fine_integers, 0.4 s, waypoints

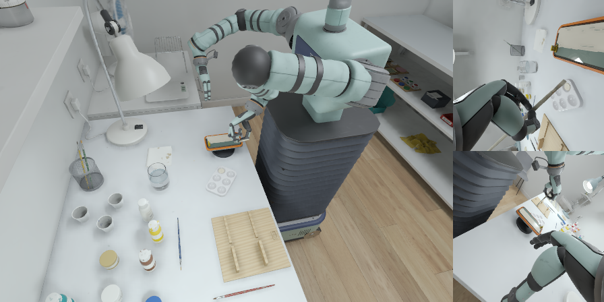R 416 -247 126, 0 0 -100, -1 100 0, 81, tips 13 -16 101, 18 94 102, 3 95 103. L 353 119 150, 4 61 -79, -100 5 -1, 0, tips 16 -30 90, 16 -44 91, 5 -38 54. Base. Camera 546 694 756, -17 -66 -73, -98 21 4
41596,-24739,12590,-95,31413,43,8060,1253,-1576,10079,1775,9403,10176,327,9454,10290,35284,11911,15029,-17888,18795,6045,0,1568,-2992,9041,1602,-4428,9117,529,-3761,5407,0,0,0

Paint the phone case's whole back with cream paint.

41597,-24750,12596,-93,31409,36,8060,1259,-1579,10078,1764,9484,10178,332,9473,10286,32127,9802,13339,-18508,18640,6033,0,1627,-3315,8918,1664,-4127,8921,527,-3768,5407,3,0,0
